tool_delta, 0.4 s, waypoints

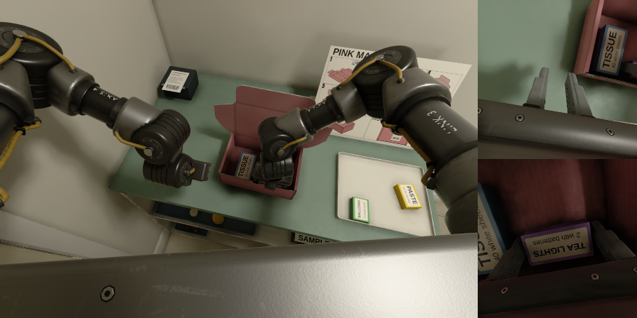R 107 709 318, 6 97 22, 97 0 -26, 90. L -120 599 313, 12 88 47, 97 0 -25, 24. Base. Camera 729, 0 87 49, 100 0 0

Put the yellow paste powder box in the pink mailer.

R515500417500500500500 B500500500
